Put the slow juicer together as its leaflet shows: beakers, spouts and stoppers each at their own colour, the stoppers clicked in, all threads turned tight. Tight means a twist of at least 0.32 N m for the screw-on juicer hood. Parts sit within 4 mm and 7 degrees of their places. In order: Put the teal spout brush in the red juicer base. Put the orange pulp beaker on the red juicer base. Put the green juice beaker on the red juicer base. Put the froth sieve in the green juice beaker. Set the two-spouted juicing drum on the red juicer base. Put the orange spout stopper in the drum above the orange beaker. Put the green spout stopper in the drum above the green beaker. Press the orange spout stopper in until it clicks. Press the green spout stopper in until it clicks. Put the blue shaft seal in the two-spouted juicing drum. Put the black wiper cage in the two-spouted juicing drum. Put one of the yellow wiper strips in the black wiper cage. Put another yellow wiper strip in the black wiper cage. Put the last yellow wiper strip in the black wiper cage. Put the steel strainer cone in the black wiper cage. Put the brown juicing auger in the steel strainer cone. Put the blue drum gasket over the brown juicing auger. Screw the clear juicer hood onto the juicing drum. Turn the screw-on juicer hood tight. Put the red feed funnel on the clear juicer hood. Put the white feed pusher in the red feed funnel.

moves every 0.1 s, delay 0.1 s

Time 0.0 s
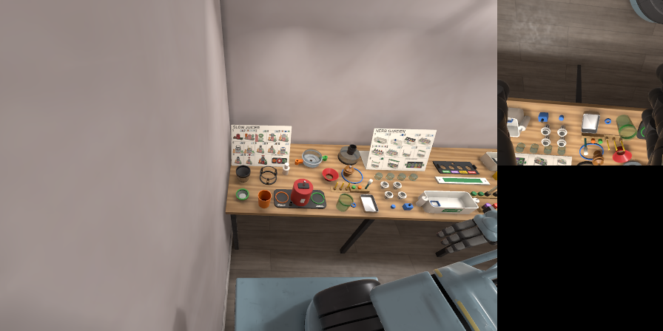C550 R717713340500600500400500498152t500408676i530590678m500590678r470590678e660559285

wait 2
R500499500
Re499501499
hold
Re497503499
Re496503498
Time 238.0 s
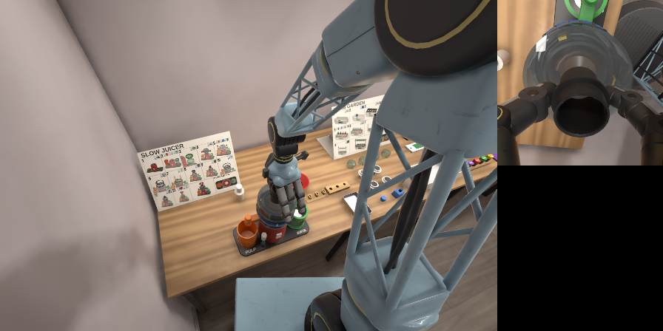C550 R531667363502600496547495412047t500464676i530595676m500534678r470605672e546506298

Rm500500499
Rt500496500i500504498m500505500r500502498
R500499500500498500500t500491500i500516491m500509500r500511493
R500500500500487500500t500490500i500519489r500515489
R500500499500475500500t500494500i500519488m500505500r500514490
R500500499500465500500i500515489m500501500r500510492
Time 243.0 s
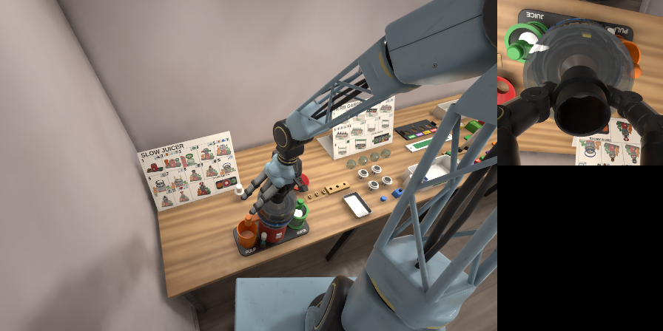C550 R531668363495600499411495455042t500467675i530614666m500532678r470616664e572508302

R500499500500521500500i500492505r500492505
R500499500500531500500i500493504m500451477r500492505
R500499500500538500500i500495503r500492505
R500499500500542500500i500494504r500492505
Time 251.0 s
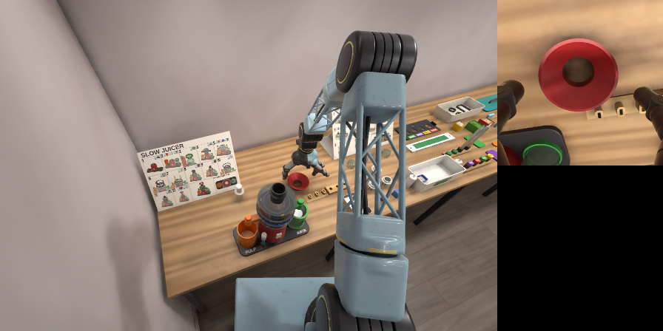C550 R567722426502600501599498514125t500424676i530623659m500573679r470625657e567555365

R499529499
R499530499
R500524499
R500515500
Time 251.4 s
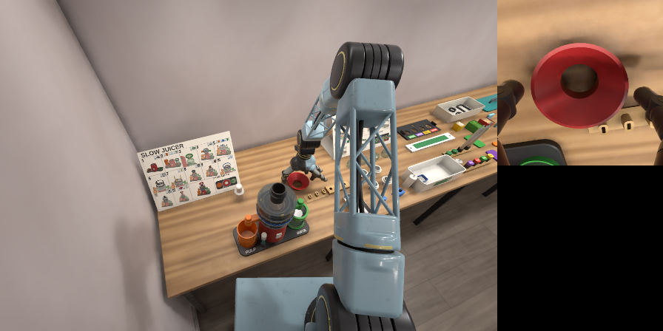C550 R567734425502600500599498514125t500424676i530623659m500573679r470625657e567563370

R500506500
hold
R500500500
hold
Rt500503500i500502498m500499500
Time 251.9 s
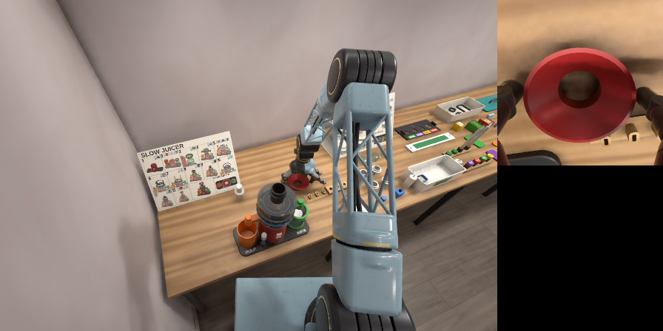C550 R567737425502600500599498514125t500425676i530622659m500573679r470625657e566565371

Rt500506500m500496500
R500499500500501500500
Rm500496500
Rm500496500
Rt500502500m500496500
Rt500502500m500496500
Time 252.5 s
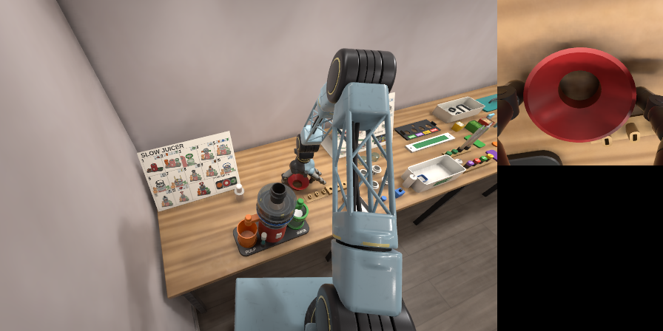C550 R567736426502600500599498513113t500430676i530621660m500566678r470625657e566565371

Rt500503500m500496500
Rt500504500m500496500
Rm500496500
Rt500504500m500496500
Rm500496500
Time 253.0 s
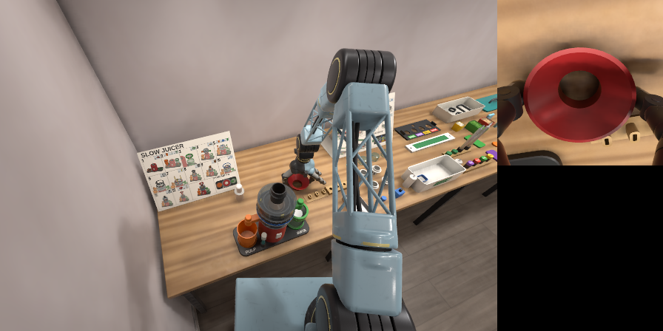C550 R567736426502600500599498513102t500435676i530621660m500560678r470625657e566565371

Rt500503500m500496500
Rt500503500m500496500
Rt500504500m500495500
Rt500504500m500495500
Rt500499500m500500499
R500500500t500502500i500502498m500496500r500499501
R500498500t500506501i500499501m500491500r500496504
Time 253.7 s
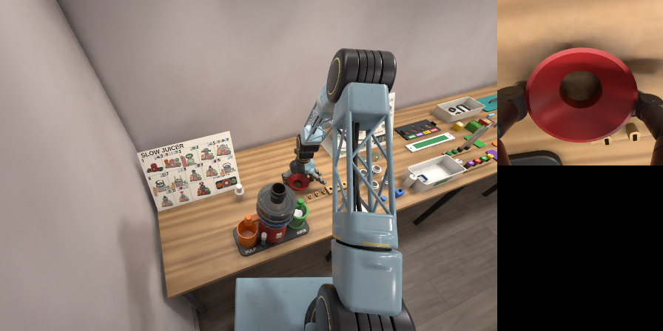C550 R567736426502600500599498513096t500437676i530621660m500556678r470625657e566565371

R500490500t500509501i500495504m500487500r500492507
R500479500500499500500i500492506m500489500r500492507
R500465499t500510500i500491506m500487500r500492507
R500453499i500492506r500491506e502467478
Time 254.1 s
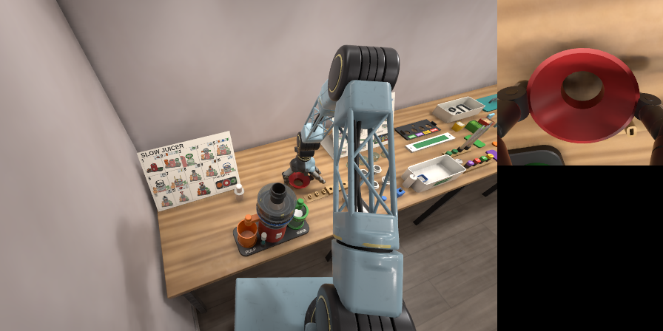C550 R567730426502600501599498514090t500439676i530615665m500553678r470617664e566558367

R500445499i500492505r500493505e502462473
R500440498i500492505r500496503e501461470
R497439494i500496502e498461467
R494440490499501500500i500495503e496462464
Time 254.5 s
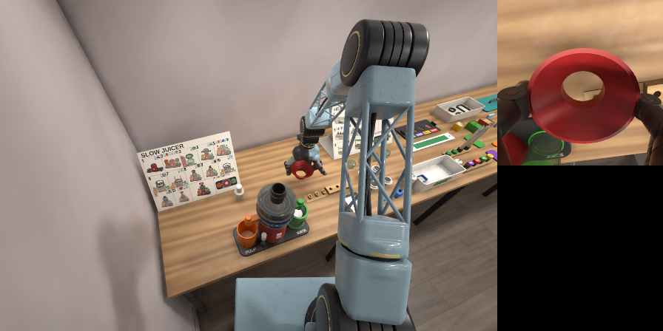C550 R567706425502600501599498514089t500440676i530605672m500553678r470607671e566541354

R490442484e494463461
R486445478i500495502e492463459
R482448472e490464457
R480451467499501500500e489467454
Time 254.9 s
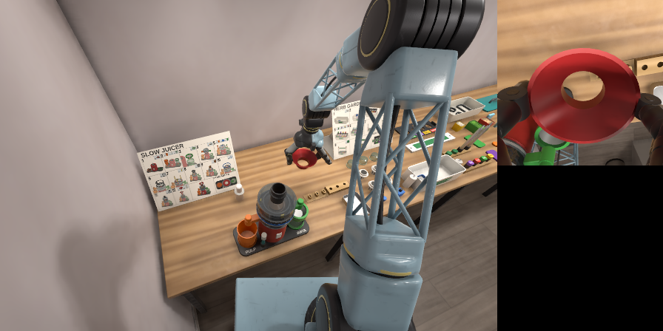C550 R562682417502600501599498513089t500440676i530600674m500553678r470608670e563525336

R478455464i500496502r500499500
R477458461499501500500
R475461459
R474464457i500498501r500496502
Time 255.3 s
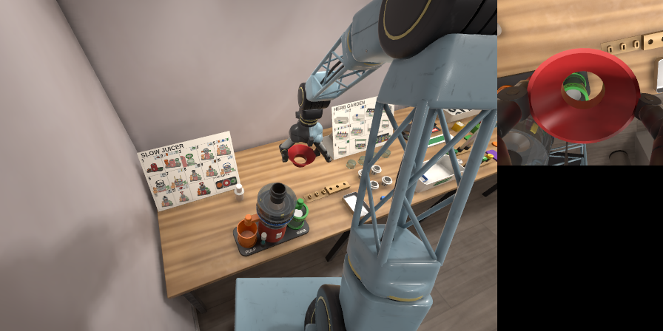C550 R553662401502600502599498512089t500440676i530596676m500553678r470607671e558512314

R472467455498501500500r500494504
R471471453
R470475452
R470480451499501501500m500488499r500500499
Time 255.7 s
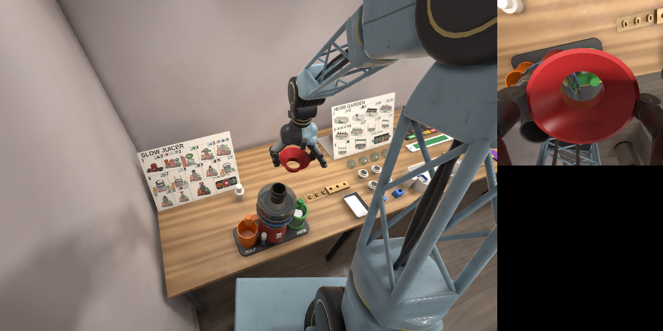C550 R541649382502600501599497511087t500442676i530595676m500552678r470602674e554504291

R473492456
R478504464r500501499
R487512479m500490500r500496502
R494513491
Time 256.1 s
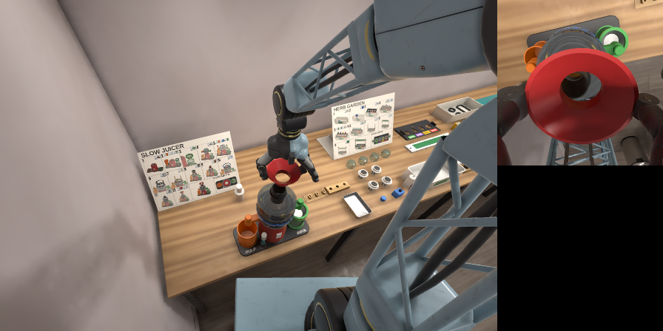C550 R531647364502600501600498510085t500442676i530595676m500551678r470602673e553502279

R499509498
hold
Rr500498501
hold
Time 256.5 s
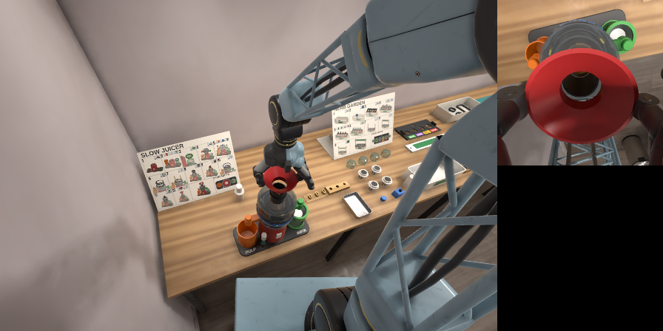C550 R530650363502600500600498510085t500442676i530595676m500551678r470598675e553502281

R500500500
R500503500500500501500
R500505500500500502500
R501505500
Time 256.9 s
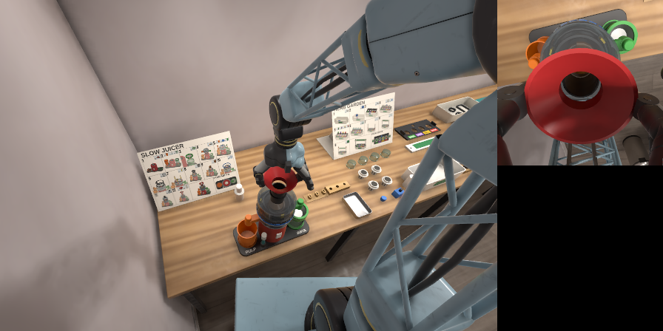C550 R530651363500600500600500510085t500443676i530595676m500551678r470596676e553502282

R501503499
R500502498
R500503498
R500504499
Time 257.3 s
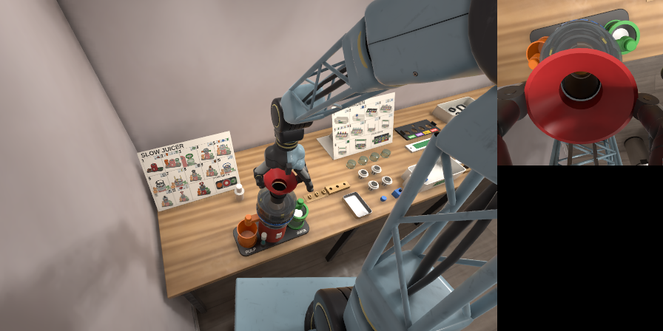C550 R530652363500600500600500510085t500442676i530595676m500551678r470596676e553502282

R500505500
R500507501
R500510500
R500509500
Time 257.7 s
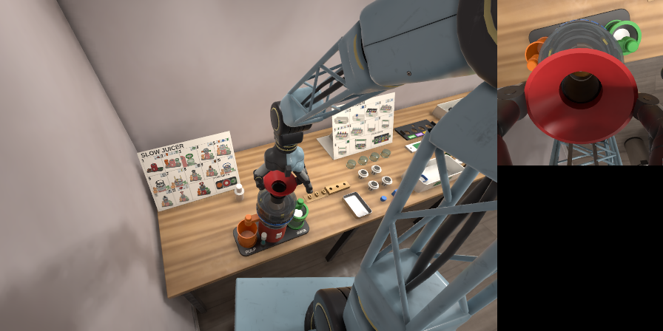C550 R530655363500600500600500510085t500442676i530595676m500551678r470596676e553503285

R500506500
R500503500
hold
hold
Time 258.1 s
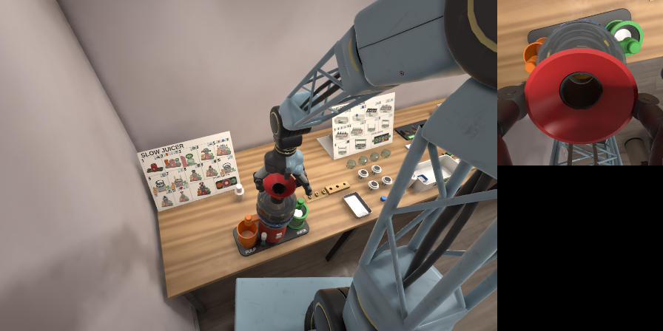C550 R530657363500600500600500510085t500442676i530595676m500551678r470596676e553503287

hold
Rt500503500m500495500
R500500500500501500500t500500499m500499500
Rt500499500m500501500
hold
